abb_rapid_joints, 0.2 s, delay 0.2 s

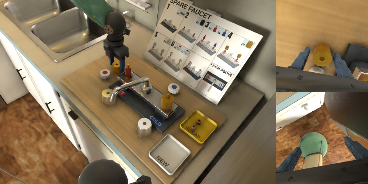R joints -7 27 -11 132 28 -115 29, 468 -275 981, 0 0 -100, 0 -100 0, 110. L joints 83 42 -116 96 -101 60 -108, 754 232 952, 0 0 -100, 23 -97 0, 60. Torso joints 943. Base. Camera 451 -398 1575, 37 54 -75, 85 -53 3
T_ROB_R: MoveAbsJ [-7.4,27.4,-11.3,131.9,27.7,-115.1,28.9], vmax, fine, tool0;
T_ROB_R: g_MoveTo 110.0;
T_ROB_L: MoveAbsJ [82.6,41.8,-116.3,96.3,-100.6,59.5,-108.3], vmax, fine, tool0;
T_ROB_L: g_MoveTo 59.7;
Set_torso [943.3];
Set_base [0.0,0.0,0.0];

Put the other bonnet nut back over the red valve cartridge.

T_ROB_L: MoveAbsJ [82.4,41.7,-116.3,96.1,-100.7,59.4,-108.2], vmax, fine, tool0;
T_ROB_L: g_MoveTo 30.7;
